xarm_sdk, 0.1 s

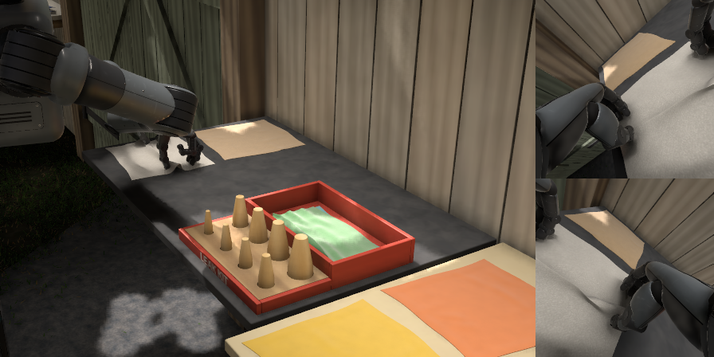R 411 249 22, 3 2 -100, 98 21 3, 48, tips 17 12 124, 26 77 124, 6 77 124, -13 41 66. L 370 443 18, 3 1 -100, -98 -21 -3, 19, tips 18 -31 121, 25 -67 123, 6 -68 122, -13 -41 61. Base. Camera 113 -1460 722, 27 87 -40, 95 -30 0
right.set_servo_cartesian([410.8, 249.3, 21.6, 178.0, -0.6, 101.9])
right.set_gripper_position(428)
right.move_thumb(17.2, 12.1, 123.7)
right.move_index(26.3, 77.0, 124.4)
right.move_middle(5.6, 76.8, 124.4)
right.move_ring(-13.2, 40.7, 66.3)
left.set_servo_cartesian([369.8, 442.5, 17.8, -178.1, 0.4, -77.8])
left.set_gripper_position(172)
left.move_thumb(17.8, -31.3, 120.8)
left.move_index(25.3, -66.5, 123.0)
left.move_middle(5.6, -67.9, 122.4)
left.move_ring(-13.3, -40.8, 61.2)
base.move(0.0, 0.0, 0.0)

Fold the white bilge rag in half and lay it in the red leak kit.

right.set_servo_cartesian([409.6, 248.6, 34.6, 178.1, -0.7, 101.9])
right.set_gripper_position(412)
right.move_thumb(16.7, 15.0, 123.7)
right.move_index(26.3, 75.9, 124.4)
right.move_middle(5.6, 75.9, 124.4)
right.move_ring(-13.5, 40.1, 65.8)
left.set_servo_cartesian([369.5, 441.9, 22.4, -178.1, 0.4, -77.8])
left.set_gripper_position(147)
left.move_thumb(17.8, -31.4, 121.9)
left.move_index(24.9, -64.6, 122.8)
left.move_middle(5.6, -65.6, 122.2)
left.move_ring(-13.3, -41.3, 58.3)
base.move(-0.1, 0.0, 0.0)
